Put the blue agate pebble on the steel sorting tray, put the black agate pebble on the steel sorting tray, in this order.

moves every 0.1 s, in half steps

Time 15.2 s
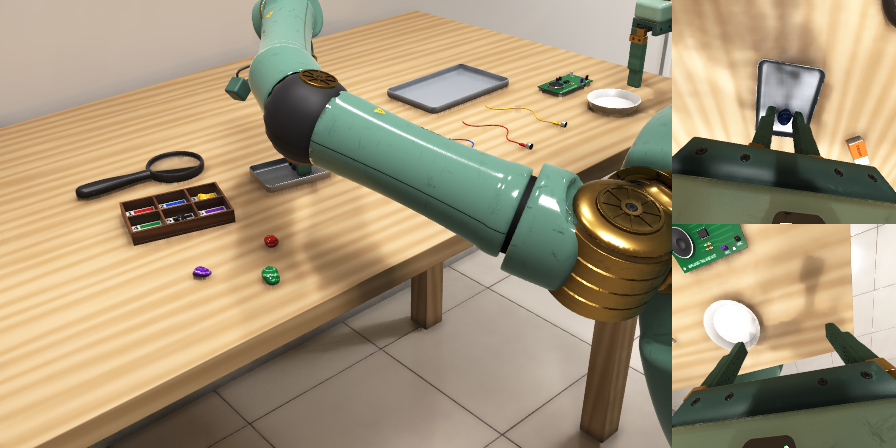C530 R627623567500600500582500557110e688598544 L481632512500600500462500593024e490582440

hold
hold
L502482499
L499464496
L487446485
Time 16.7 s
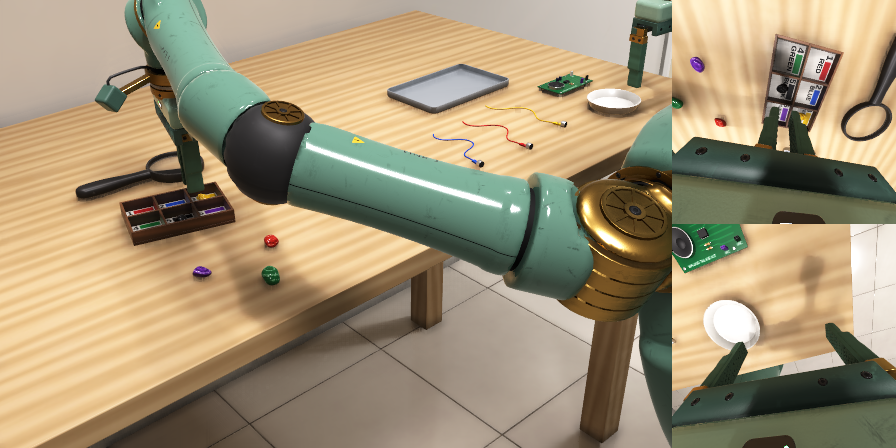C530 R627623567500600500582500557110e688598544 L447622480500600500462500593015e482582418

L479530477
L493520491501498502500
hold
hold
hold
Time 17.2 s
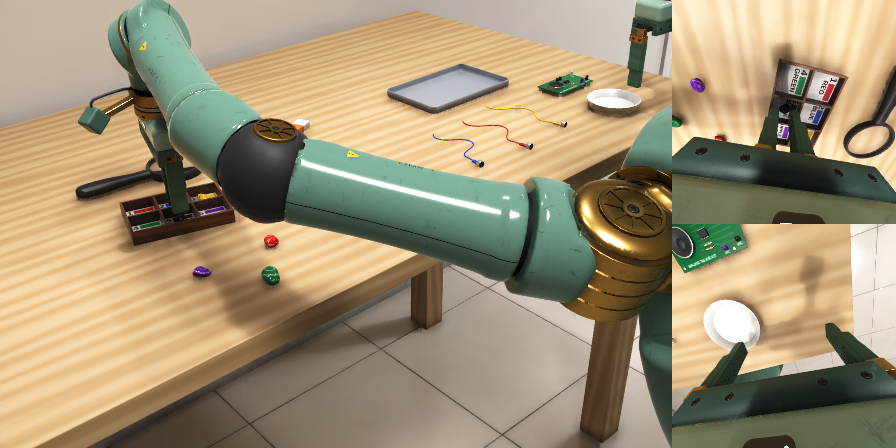C530 R627623567500600500582500557110e688598544 L444626477500600500461499592015e481584415

hold
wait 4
L501500502
L501506502498502501500
L500510500
L500508500
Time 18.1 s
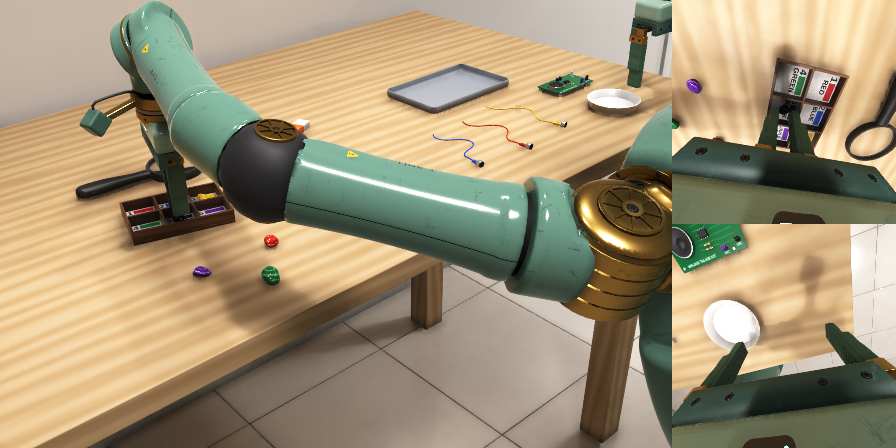C530 R627623567500600500582500557110e688598544 L444628477500600499462500593015e481585416

L500506500
L500508500
L501508498
L501508498
L501506498500500500503
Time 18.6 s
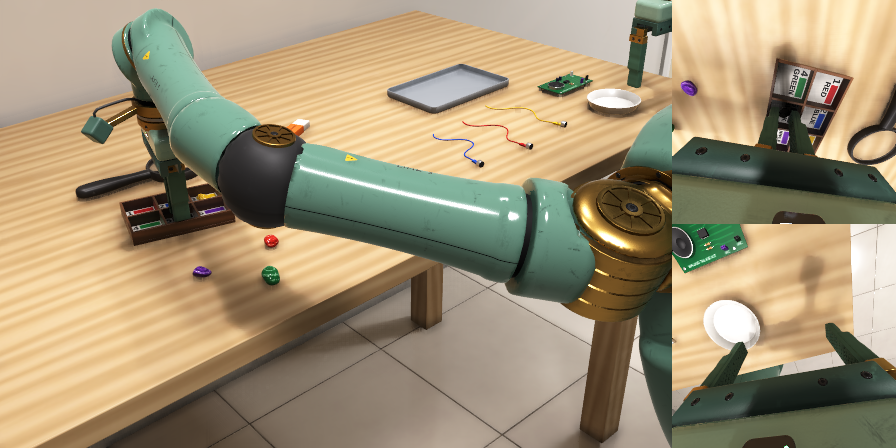C530 R627623567500600500582500557110e688598544 L444630477500600500462500593015e481586416

hold
L500502500
L500504500
L500508500
L501510498
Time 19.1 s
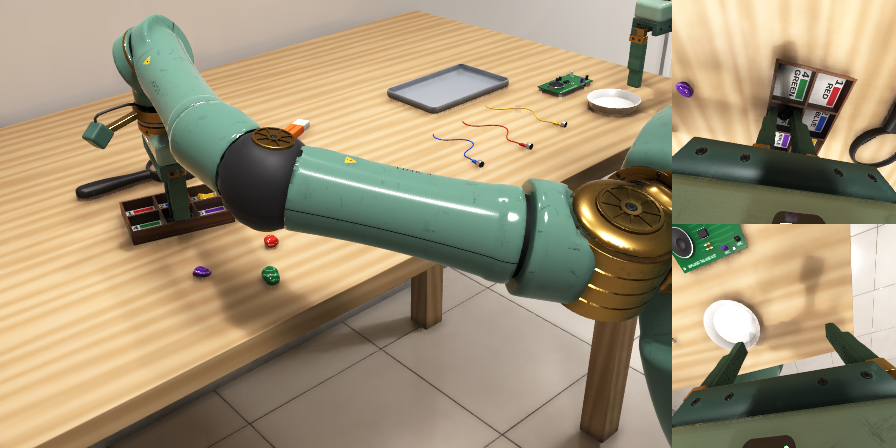C530 R627623567500600500582500557110e688598544 L444632478500600499462500593018e481587416

L501508498
hold
hold
L500500500500500500497
hold
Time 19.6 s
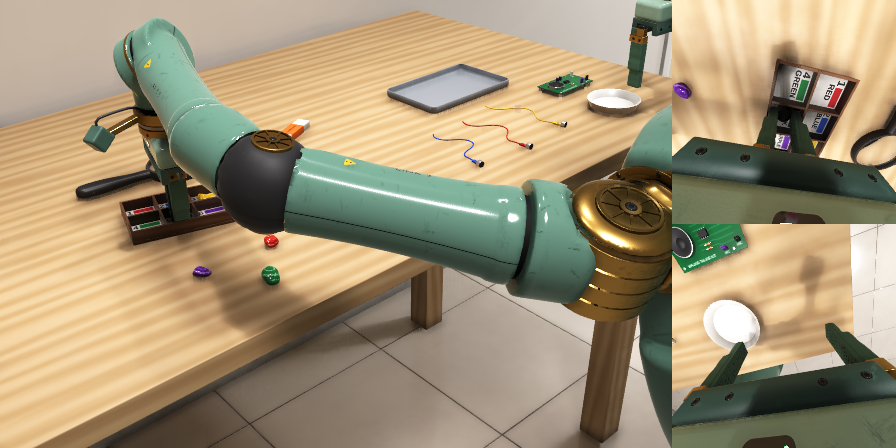C530 R627623567500600500582500557110e688598544 L444633477500600499462500593017e480587415

L500500500502500499497
L502500499502500499497
L501500498500500500497
L501500498500500500497
L499500498500500500497
L500500500500500500497
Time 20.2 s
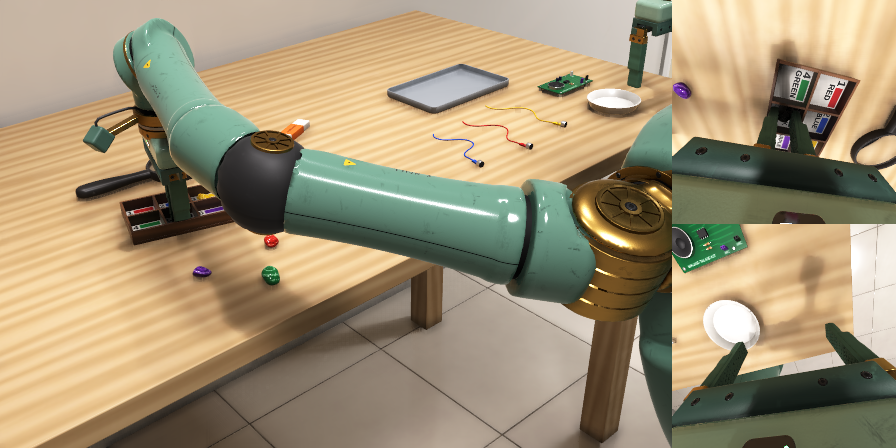C530 R627623567500600500582500557110e688598544 L444633477500600500462500593017e480587415

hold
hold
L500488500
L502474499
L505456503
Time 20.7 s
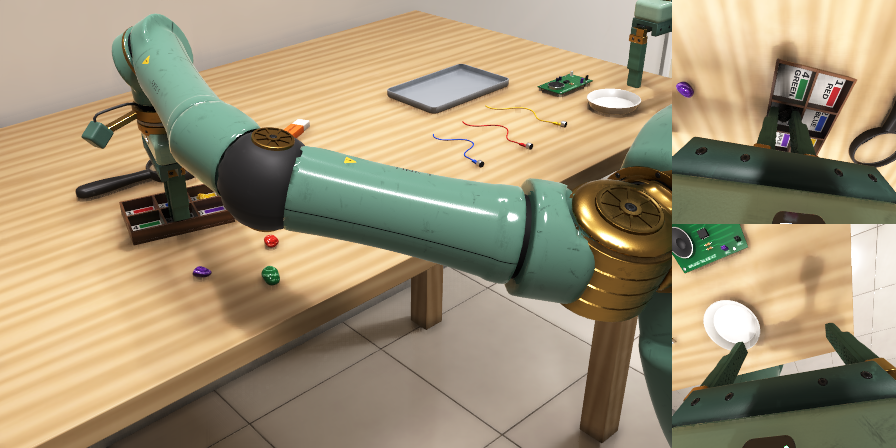C530 R626623567500600500582500557110e688598544 L444630478500600500462500593017e481586416

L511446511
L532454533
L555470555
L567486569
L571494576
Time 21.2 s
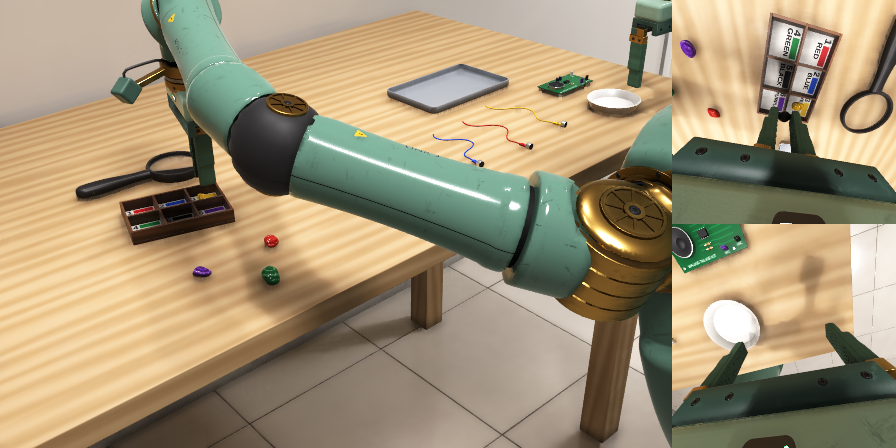C530 R627623567500600500582500557110e688598544 L454621488499600499462500593017e484581423

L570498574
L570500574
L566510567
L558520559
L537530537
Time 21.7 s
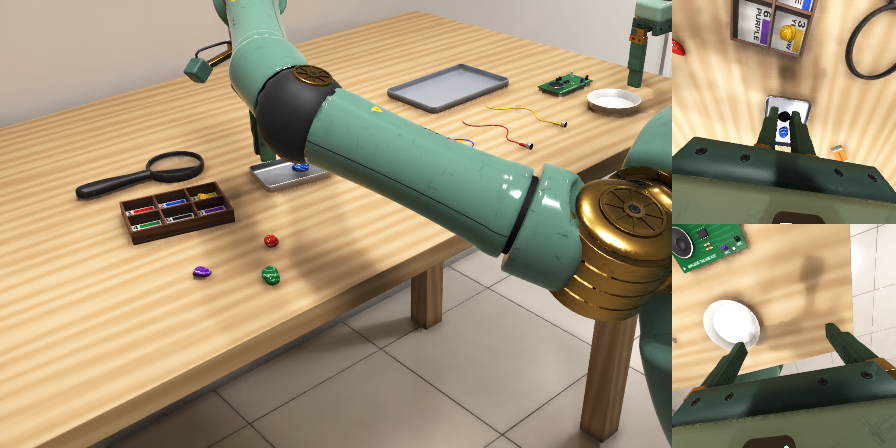C530 R627623567500600500582500557110e688598544 L471623506499600499462500593017e489579436

L520532519501500498500
L505522505
hold
hold
hold
L501500498
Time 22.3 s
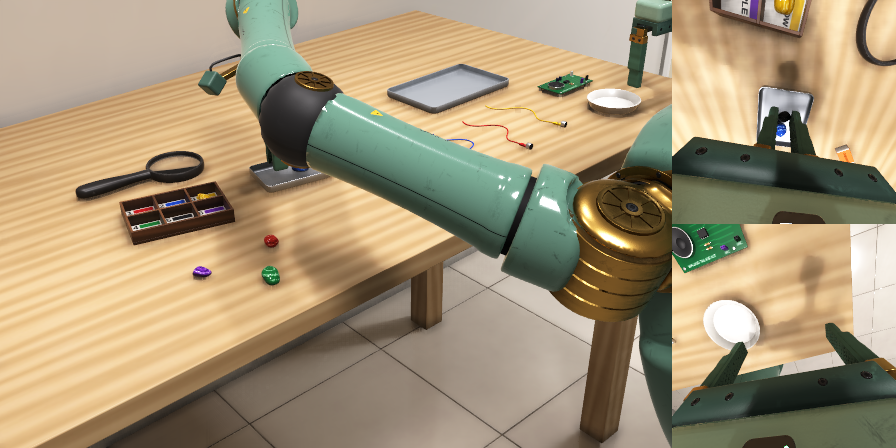C530 R627623567500600500582500557110e688598544 L474628508500600500462500593017e489582438

L501506498
L500508500
L500510500
L500510500
L499510498
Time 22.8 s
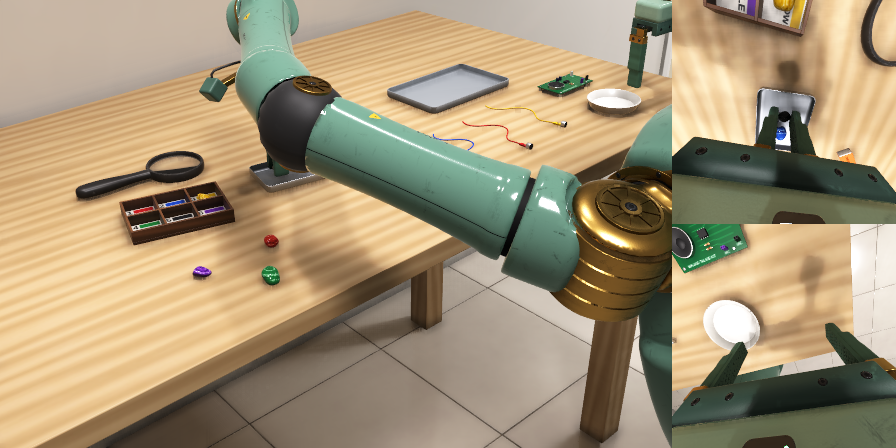C530 R627623567500600500582500557110e688598544 L474631508500600500462500593017e488583437

L501508498
hold
L502502499500500500510
L500500500500500500507
hold
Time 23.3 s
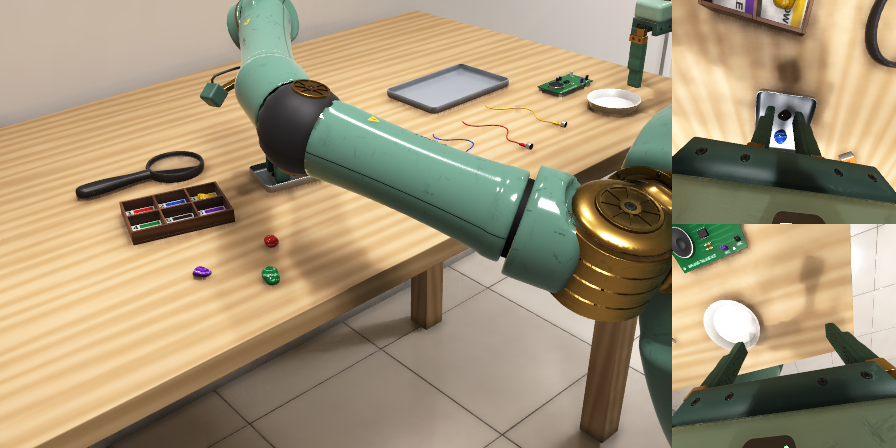C530 R627623567500600500582500557110e688598544 L474632508500600500462500593024e488584437

hold
hold
hold
hold
hold
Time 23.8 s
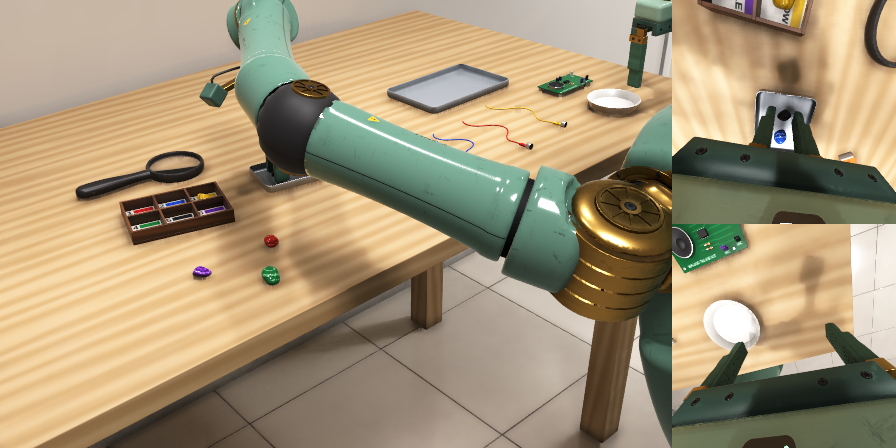C530 R627623567500600500582500557110e688598544 L474632508500600500462500593024e488584437

L501484498
L501464498500500500516
L502438499
L502420499500500500540
L502410499500500500540
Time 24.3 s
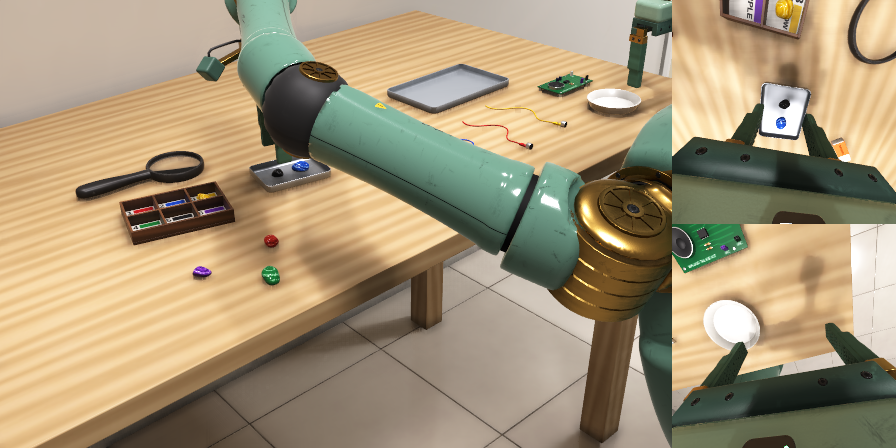C530 R627623567500600500582500557110e688598544 L474621508500600500462500593066e490578439

L501410498500500500540
L499426498501500502530
L499448498
L502472499
L502490499
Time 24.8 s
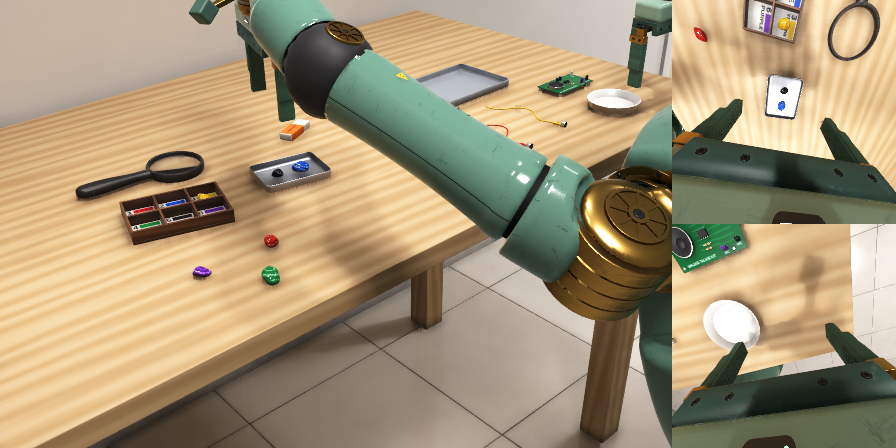C530 R627623567500600500582500557110e688598544 L474605508500600500462500592110e496570442

hold
hold
hold
hold
hold
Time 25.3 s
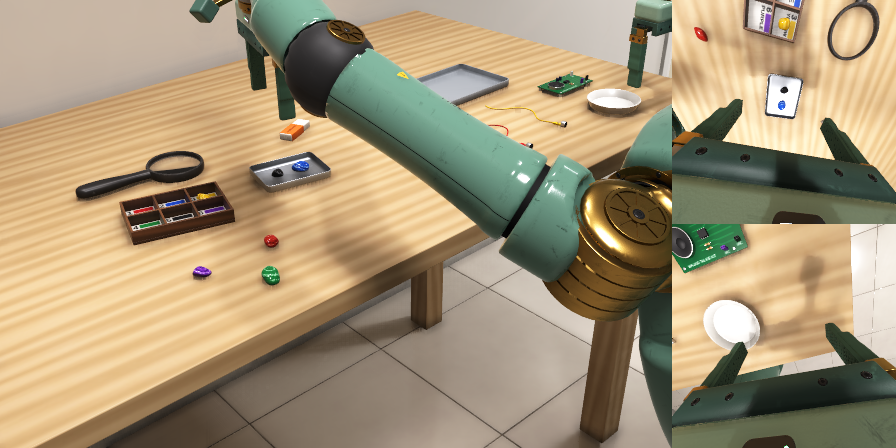C530 R627623567500600500582500557110e688598544 L474605508500600500462500592110e496570442

hold
hold
hold
hold
hold
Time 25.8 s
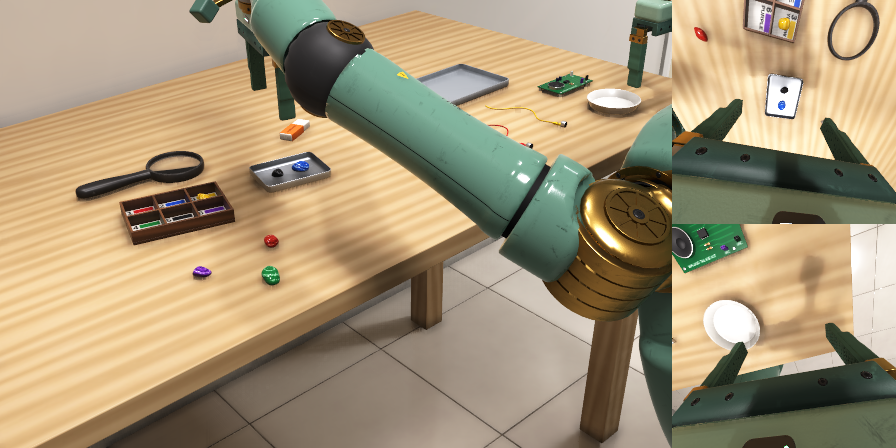C530 R627623567500600500582500557110e688598544 L474605508500600500462500593110e496570442

done
